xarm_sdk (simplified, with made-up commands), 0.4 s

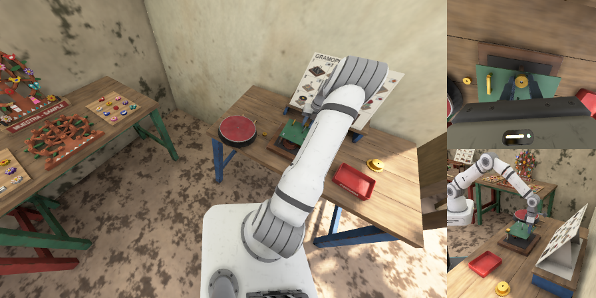R 587 -348 127, 0 0 -100, -38 -93 0, 26. Base. Camera -3 147 740, 58 -2 -81, -4 -100 0
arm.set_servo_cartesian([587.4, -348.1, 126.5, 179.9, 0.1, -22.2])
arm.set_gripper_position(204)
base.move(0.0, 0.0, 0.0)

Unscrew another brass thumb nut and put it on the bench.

arm.set_servo_cartesian([587.5, -348.2, 126.3, 180.3, 0.3, -22.2])
arm.set_gripper_position(320)
base.move(0.3, 0.0, 0.0)
